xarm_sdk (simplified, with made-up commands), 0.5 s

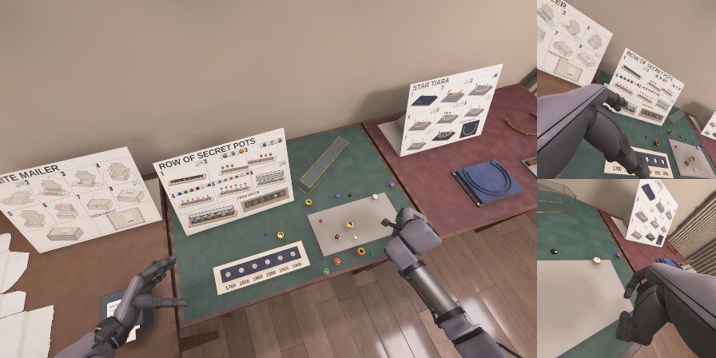R 359 -527 58, 0 -1 -100, 61 -80 0, 11, tips 15 28 109, 23 65 110, 5 43 74, -11 40 66, -27 38 59. L 369 170 236, 9 -90 -43, -95 -20 22, 96, tips 15 12 123, 26 -105 124, 5 -106 125, -16 -106 122, -40 -102 103. Base. Head -17 60. Camera 223 -20 877, 47 -15 -87, -30 -96 0
right.set_servo_cartesian([359.3, -527.3, 58.1, 179.7, 0.3, 37.3])
right.set_gripper_position(102)
right.move_thumb(15.3, 27.6, 108.6)
right.move_index(22.5, 65.0, 110.1)
right.move_middle(5.0, 43.2, 73.8)
right.move_ring(-11.3, 40.3, 65.8)
right.move_little(-27.0, 37.6, 59.4)
left.set_servo_cartesian([368.5, 169.9, 236.5, 152.7, -60.8, -54.0])
left.set_gripper_position(850)
left.move_thumb(15.1, 12.0, 123.1)
left.move_index(25.9, -105.4, 124.4)
left.move_middle(5.0, -106.2, 125.3)
left.move_ring(-16.1, -106.3, 121.7)
left.move_little(-39.7, -102.0, 103.2)
base.move(0.0, 0.0, 0.0)
head.move(-17.2, 60.2)

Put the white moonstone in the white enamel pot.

right.set_servo_cartesian([370.7, -418.8, 36.5, 180.0, -0.1, 37.7])
right.move_thumb(15.3, 26.9, 108.6)
right.move_index(22.7, 65.1, 110.1)
right.move_middle(5.0, 43.5, 73.5)
right.move_ring(-11.5, 40.5, 65.6)
right.move_little(-27.1, 37.6, 59.5)
left.set_servo_cartesian([368.6, 170.2, 236.6, 152.8, -60.7, -54.1])
left.move_thumb(15.0, 11.9, 123.1)
base.move(0.0, -0.1, 0.0)
